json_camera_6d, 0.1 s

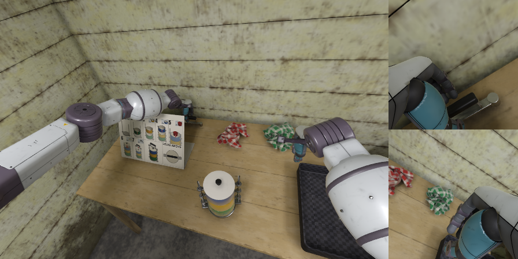R 385 91 688, 15 70 70, 38 -69 62, 16, tips 22 40 153, 30 76 155, 6 76 154. L -37 -86 1221, 14 70 70, -30 70 -64, 42, tips 21 -26 153, 30 -89 155, 6 -90 154. Base. Camera 858, -15 -70 -70
{"right": {"position": [0.385, 0.091, 0.688], "rotation": [-0.914, -0.173, 0.366, 0.377, -0.692, 0.615], "gripper": 0.016, "thumb": [0.022, 0.040, 0.153], "index": [0.030, 0.076, 0.155], "middle": [0.006, 0.076, 0.154]}, "left": {"position": [-0.037, -0.086, 1.221], "rotation": [0.942, 0.118, -0.315, -0.303, 0.702, -0.644], "gripper": 0.042, "thumb": [0.021, -0.026, 0.153], "index": [0.030, -0.089, 0.155], "middle": [0.006, -0.090, 0.154]}, "base": [0.000, 0.000, 0.000]}

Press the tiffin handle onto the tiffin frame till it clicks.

{"right": {"position": [0.384, 0.091, 0.688], "rotation": [-0.915, -0.173, 0.366, 0.377, -0.693, 0.615], "gripper": 0.016, "thumb": [0.022, 0.040, 0.153], "index": [0.030, 0.076, 0.155], "middle": [0.006, 0.076, 0.154]}, "left": {"position": [-0.038, -0.087, 1.221], "rotation": [0.942, 0.118, -0.315, -0.303, 0.702, -0.644], "gripper": 0.043, "thumb": [0.022, -0.026, 0.153], "index": [0.030, -0.090, 0.155], "middle": [0.006, -0.090, 0.154]}, "base": [0.000, 0.000, 0.000]}
